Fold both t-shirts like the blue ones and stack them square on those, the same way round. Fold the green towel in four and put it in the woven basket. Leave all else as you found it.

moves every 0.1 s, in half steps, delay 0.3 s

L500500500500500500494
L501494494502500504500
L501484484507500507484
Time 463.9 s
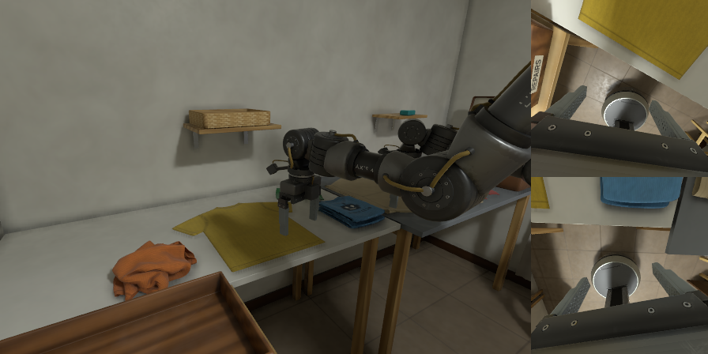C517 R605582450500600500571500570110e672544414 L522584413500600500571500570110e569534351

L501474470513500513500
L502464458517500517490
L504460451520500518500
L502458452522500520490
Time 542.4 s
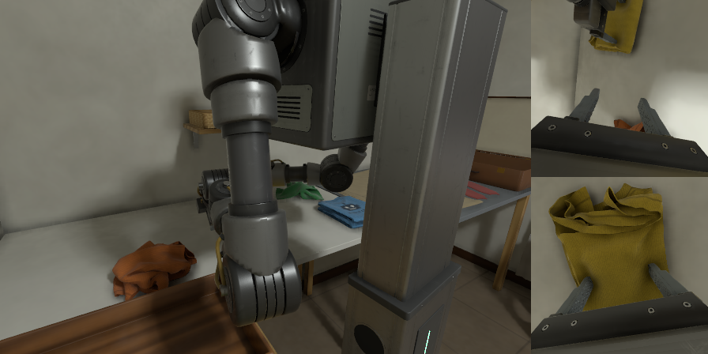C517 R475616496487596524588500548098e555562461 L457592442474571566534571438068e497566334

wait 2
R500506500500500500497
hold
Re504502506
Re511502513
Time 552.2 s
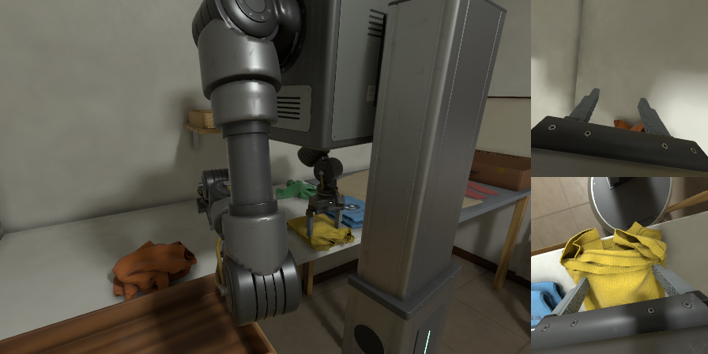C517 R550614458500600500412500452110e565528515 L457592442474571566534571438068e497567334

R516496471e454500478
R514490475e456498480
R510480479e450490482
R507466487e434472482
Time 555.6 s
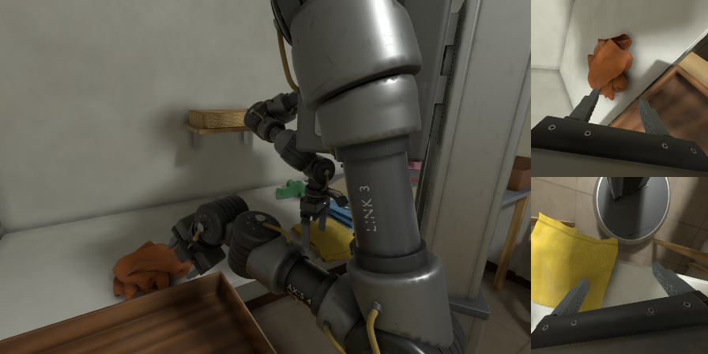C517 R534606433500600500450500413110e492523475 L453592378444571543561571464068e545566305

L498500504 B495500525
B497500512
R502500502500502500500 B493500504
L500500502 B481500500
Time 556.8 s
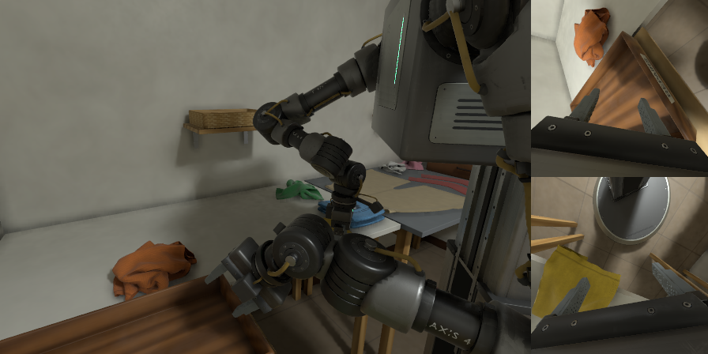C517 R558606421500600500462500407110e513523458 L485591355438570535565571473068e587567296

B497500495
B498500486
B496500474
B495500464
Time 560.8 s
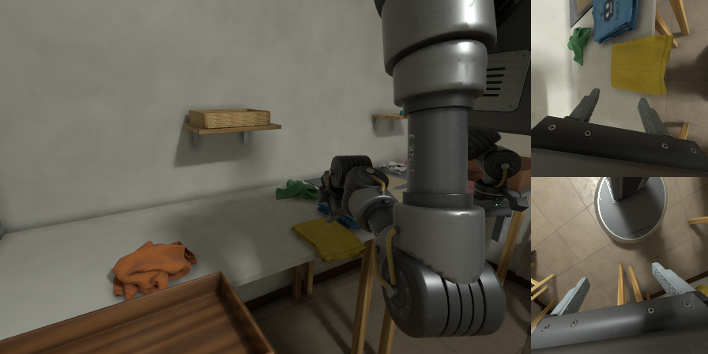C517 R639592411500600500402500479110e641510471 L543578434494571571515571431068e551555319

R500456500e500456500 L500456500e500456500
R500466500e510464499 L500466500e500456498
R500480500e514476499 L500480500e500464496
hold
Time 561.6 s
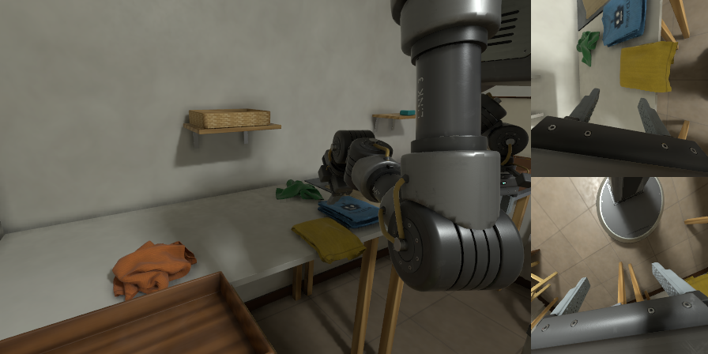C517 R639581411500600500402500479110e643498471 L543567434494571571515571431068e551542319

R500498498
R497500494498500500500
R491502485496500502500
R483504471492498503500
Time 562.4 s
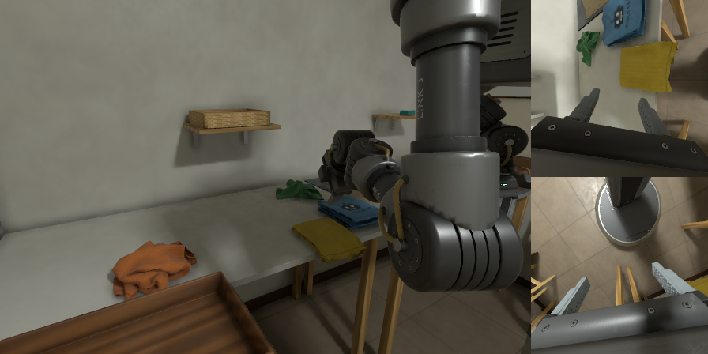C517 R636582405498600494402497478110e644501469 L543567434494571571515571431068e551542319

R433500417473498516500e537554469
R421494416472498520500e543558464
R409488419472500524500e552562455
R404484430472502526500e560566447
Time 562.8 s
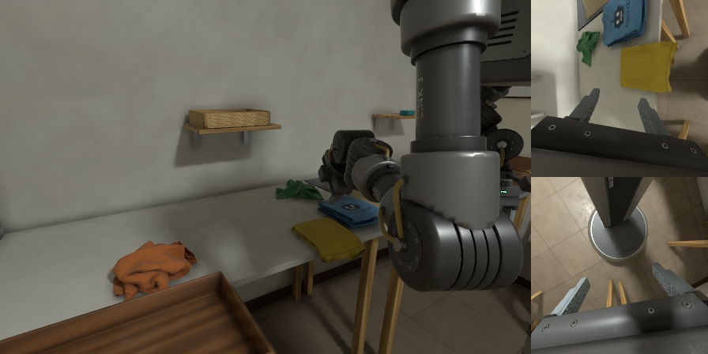C517 R625583391490597479404486477110e650511464 L543567434494571571515571431068e551542319

R397482445474504530500e565566440
R397482465479508534500e571564434
R394484485483512536500e576562427
R399488511487516535500e577558419
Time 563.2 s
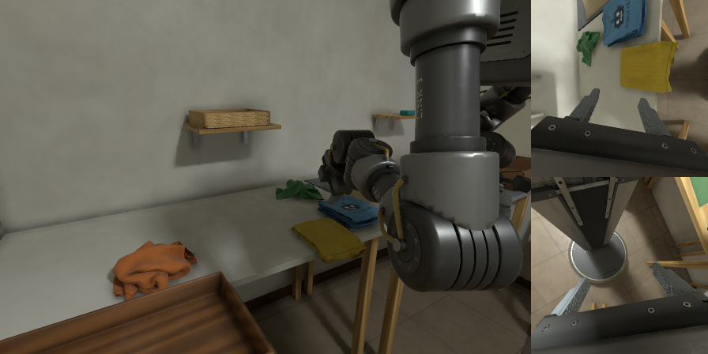C517 R606580376474589462408465482110e660523454 L543567434494571571515571431068e551542319

R403494536493520537500e581554409
R416494555499526536500e582550401
R435480560501530534500e579542393
R454450552499534534500e574536383
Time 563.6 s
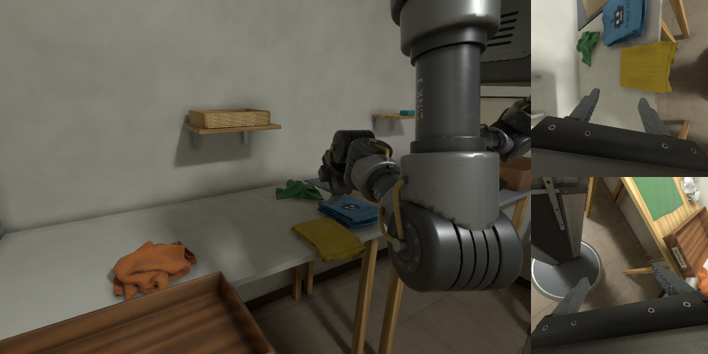C517 R585578377451576457418443495110e674535439 L543567434494571571515571431068e551542319

R470420545497536534500e570528378
R478406548497540534500e559520372
R471408565495548535500e543514366
R461432588495556533500e518510364
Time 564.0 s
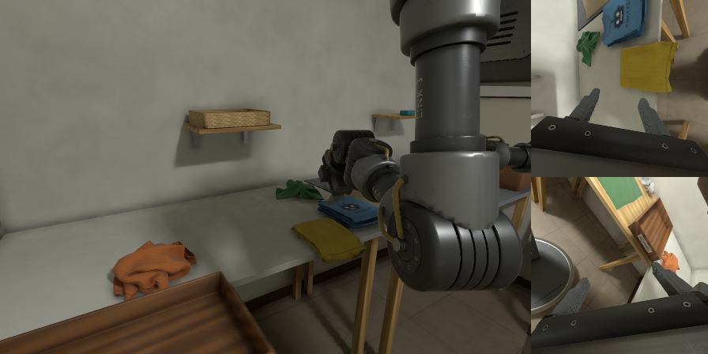C517 R574569387427561470434426512110e688542417 L543567434494571571515571431068e551542319

R459462606496562528500e495506366
R472496615500564520500e481500375
R494522613503564510500e474494386
R521542605506564501500e473490394
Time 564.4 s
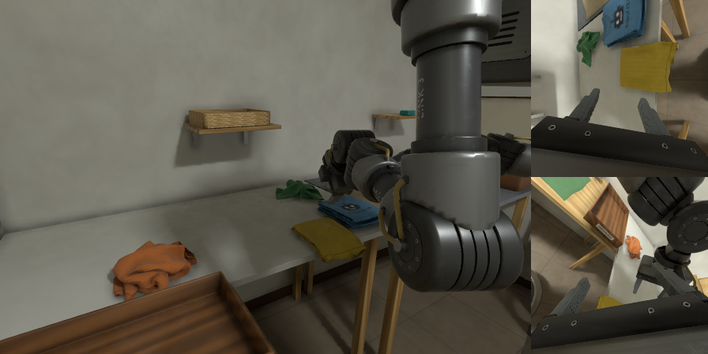C517 R567555403409542497459415534110e692544392 L543567434494571571515571431068e551542319

R544554591507560491500e473486400
R563564575507556485500
R573566558504550480500
R578568544504544476500
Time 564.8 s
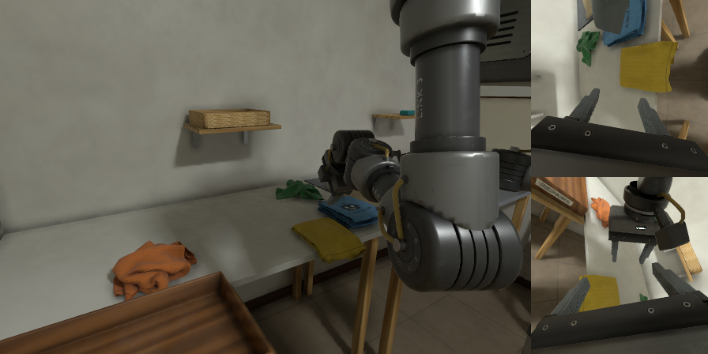C517 R570562424416540536478413544110e687543372 L543567434494571571515571431068e551542319

R577562528504538476500
R574556516502532476500
R567546506500526478500
R552534502498520482500
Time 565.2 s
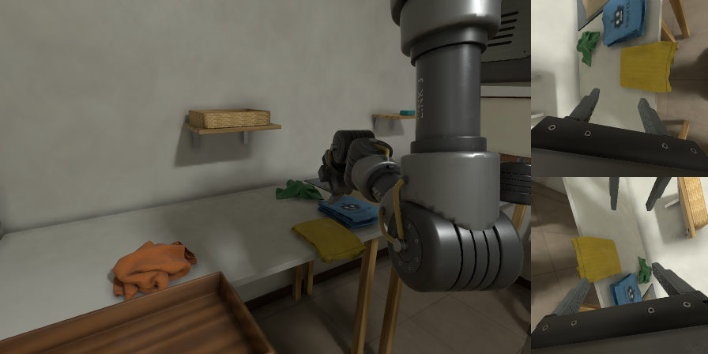C517 R585576434437549560479415548110e683539359 L543567434494571571515571431068e551542319

R536524499499514486500
R522514498499508492500
hold
hold
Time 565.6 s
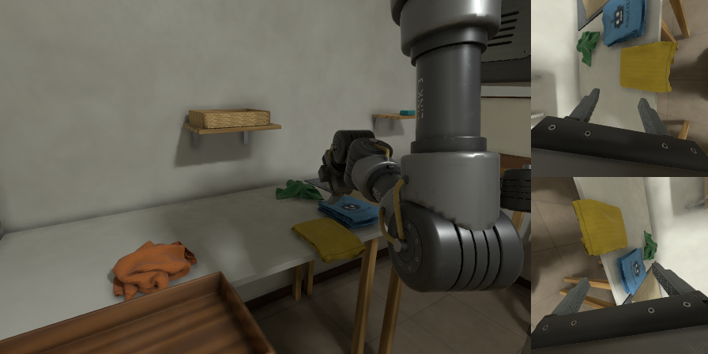C517 R596583434453557568475418551110e681537352 L543567434494571571515571431068e551542319

R500500502500502500500
hold
R500500500
R496504498502500500500 L503512494500500500507
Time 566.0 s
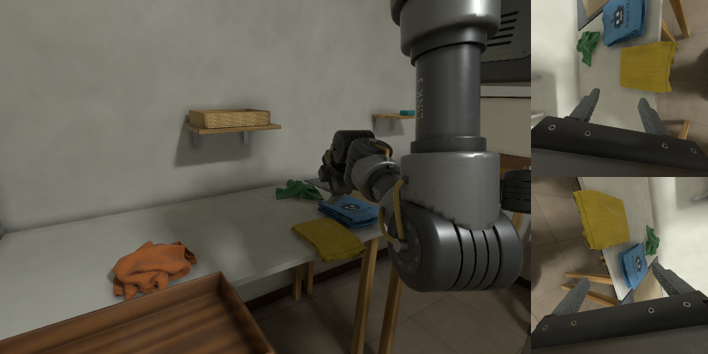C517 R597584434455557569475418552110e680536351 L543567434494571571515571431068e551542319

R490514497504498502500 L509532483
R482528498506498503497 L516556473500500500517
R476540496506498505500 L519576462
R469544495508498505500 L521586460500500500510
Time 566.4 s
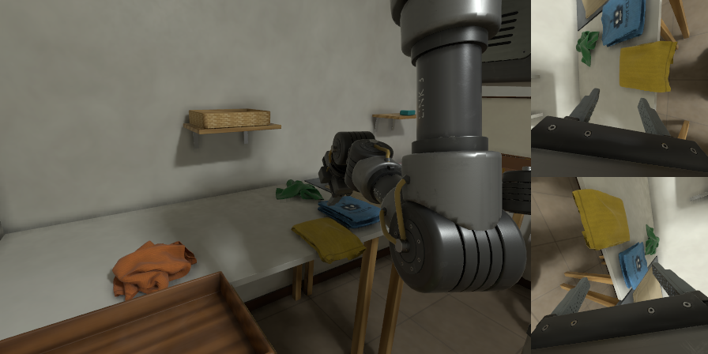C517 R596585434455556569475417551110e680536352 L543570433494571571515571431071e552541317

R469546495508496505500 L519584462
R470548497509496507496 L517578468504498502505
R472550498509496507500 L516574473508496503500
R478540500506498505500e480512528 L510554481510494503500
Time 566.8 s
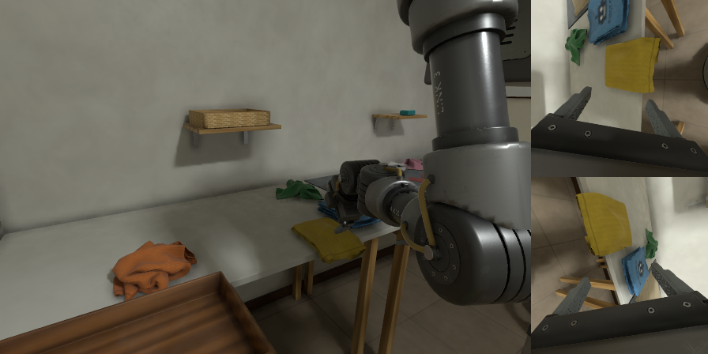C517 R591594433452550572478414545107e676538355 L547586425494571571515571431095e555538309

R490522499e501514538 L505528490
Re518516549
R500500500e523516556
Re519516559
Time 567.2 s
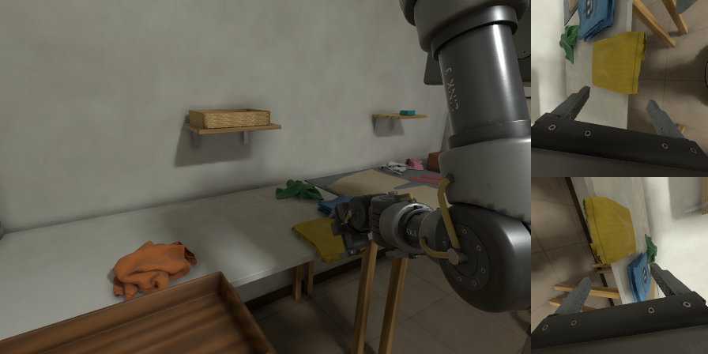C517 R586602433449545573481411541103e673541362 L550597421491566574516575435100e559536307

Re515514559
Re511512559
Re505510562
R496508500502500500497e496508552 L502508500504498500500
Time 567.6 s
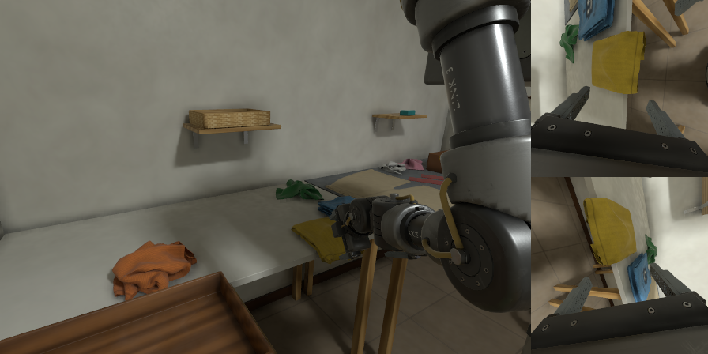C517 R586602433449545573480411541103e677544373 L550597421491566574516574435100e559536307

R488526501504498502500e476506530 L508526495516492503500
R478542500506498503500 L513544489527486506500
R476550498 L515550487531484507500
R478552498 L513554491531484507500
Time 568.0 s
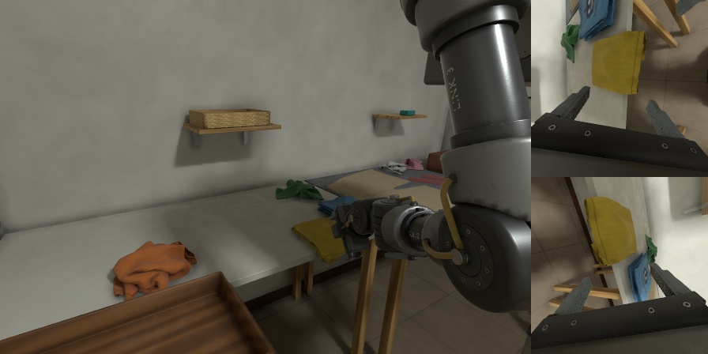C517 R585604433448544574481410540100e676546383 L550599421489563577517577439100e560536307

R478554502 L510564497525486506500
R480550504 L506566503518490504500
R484538503 L504558506
R490524501 L503544506
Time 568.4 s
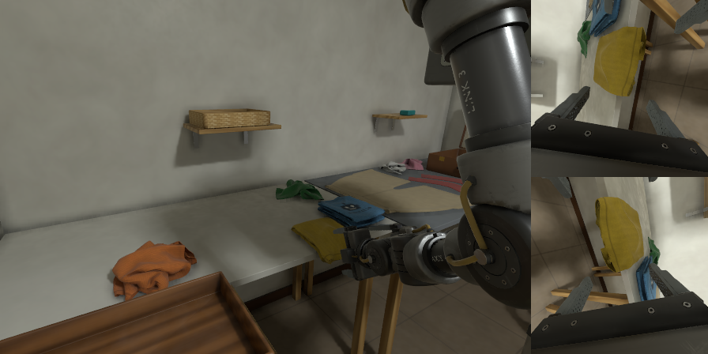C517 R581614433447541574482409537100e664546382 L553611419477545586518589458100e567537312

R496512498 L500522502
hold
hold
hold
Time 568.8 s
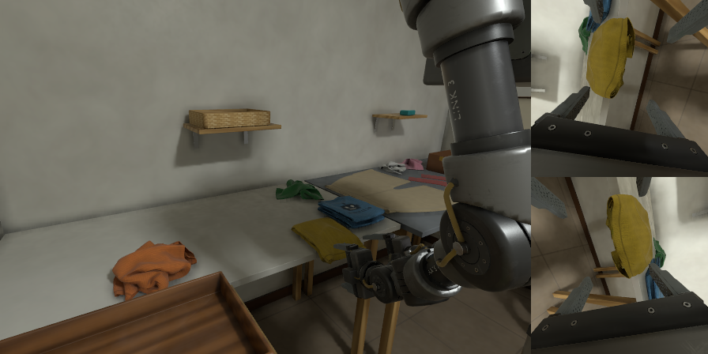C517 R578620433447542574481409538100e656544382 L553620420475541588518591462100e568540320

hold
hold
hold
hold
hold
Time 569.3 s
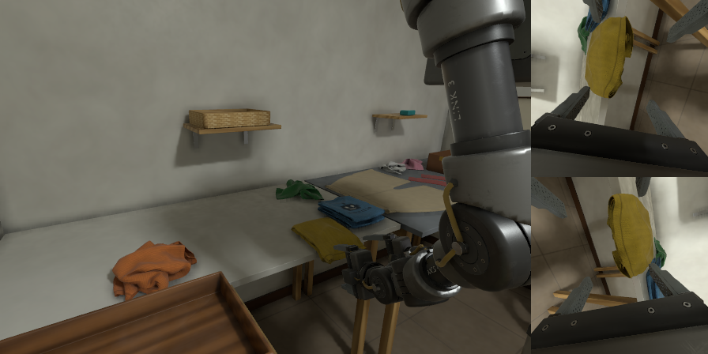C517 R578620433447542574481409538100e656544382 L553620420475542587518591462100e568540319

R497500510498498500500 L497500510498500500500
R492500521 L492500521496498500500
R485502533496496500500 L487500531496496498500
R481502540494496501500 L483502538494496499500
R481502542492496499500 L481502542494496499500
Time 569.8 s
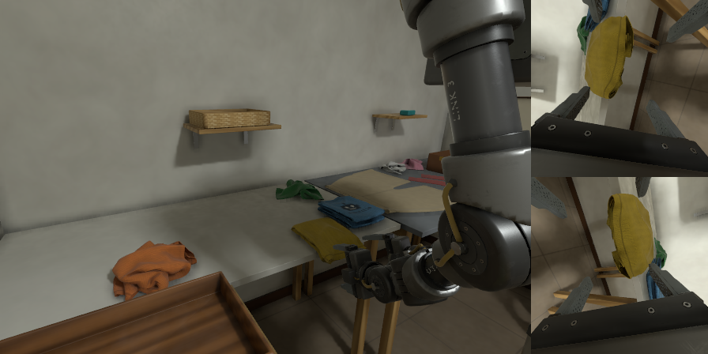C517 R578620435447542573481410539100e656545384 L552620422475543587518590461100e568541321

R479500542492494499500 L481500542492494501500
R477500540492494499500 L481500540492494501500
R478498542494496501500 L481500540494496499500
R478498542496498500500 L477498540496498498500
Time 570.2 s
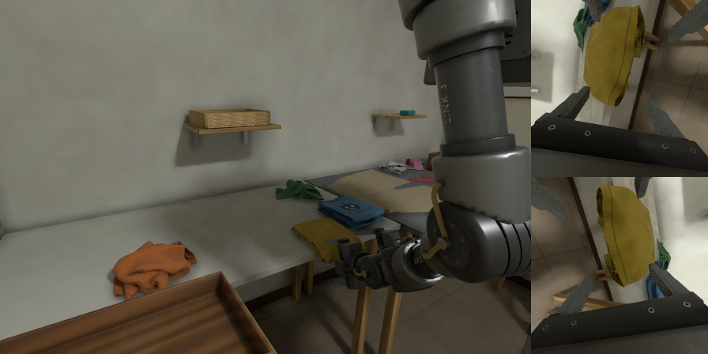C517 R574620443445546569479412542100e657545391 L549620430472547584520588458100e567542327

R479498540498498500500 L477498538496498500497
R481498532 L483498532498498500497
R488498521498500498485 L490498521500500500485
R495490508 L497492508
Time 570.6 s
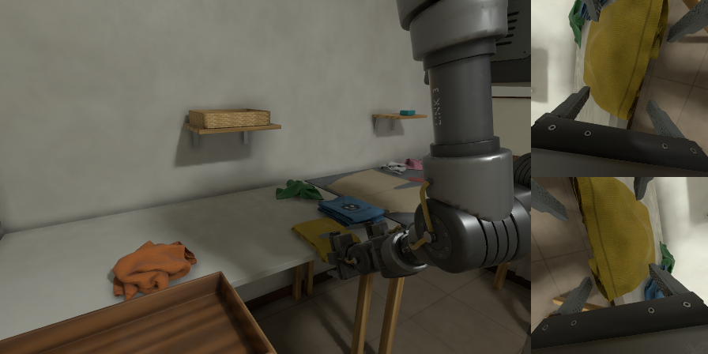C517 R569620452443548567479413544100e654545397 L544620438470550582522587455100e566544333

R502484500500500500470 L500484498500500500484e509496489
R505480492 L503478494
R505478492500500500460 L505478492500500500484
R503482492500500500460 L503480492
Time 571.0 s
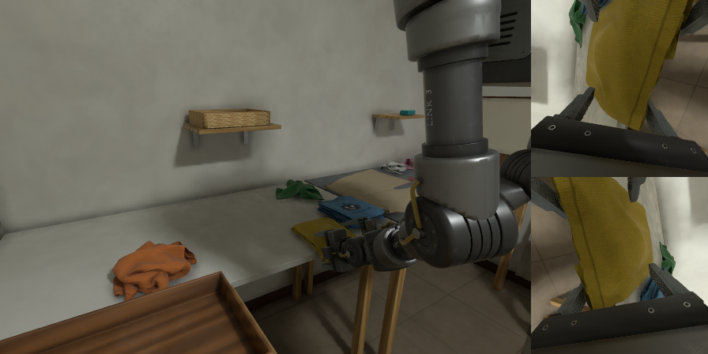C517 R567619454444549566478414545100e654545399 L543618441470550581522587455071e566544335

R501486492500500500460 L503488492500500500486
R503496492500500500460 L503496492
R505504494500500500460 L503504494500500500489
R505510494500500500472 L503508494
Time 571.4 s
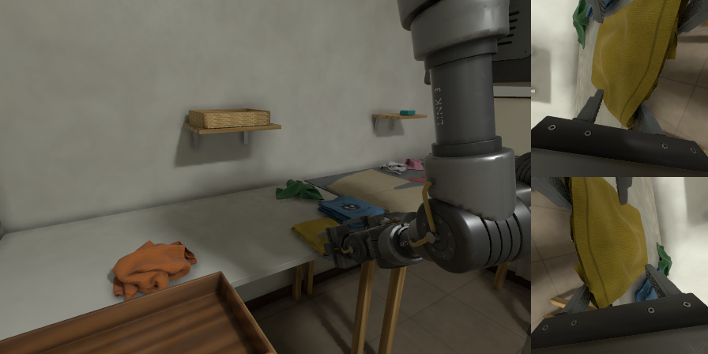C517 R568615453443549566478414545073e658545398 L544615439470550581522586455042e567543331

R503512494500500500490 L503512494500500500490
R501512494500500500490 L503512494500500500490
R501512494500500500490 L503512494500500500490
R503510494500500500490 L501510494500500500490
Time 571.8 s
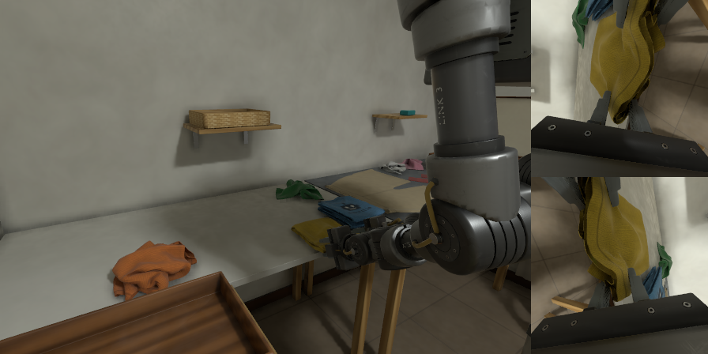C517 R569616451443549566478414545030e658545397 L545616438470550581522586455021e568543331

R504510496500500500490 L502510496500500500493
R502506498
R502506498500500500497
hold
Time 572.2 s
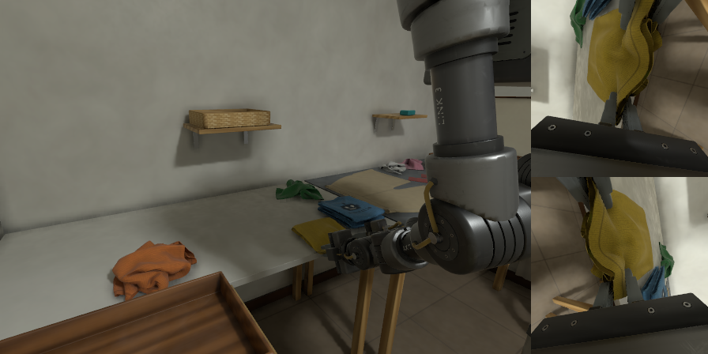C517 R570618450443549566478413545012e657545397 L545618436470550582522587455012e568543331

R502506498498500498495 L500504498498500498495
R502506498498500498495 L502504498498500498495
hold
hold
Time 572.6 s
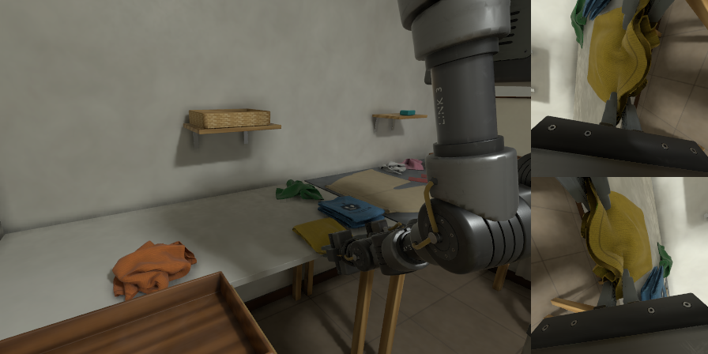C517 R569618450443547567480413544009e656545396 L545617437470549582521587456007e568543331

hold
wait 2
Le490502499
Le468506499
R502510498 Le450508500
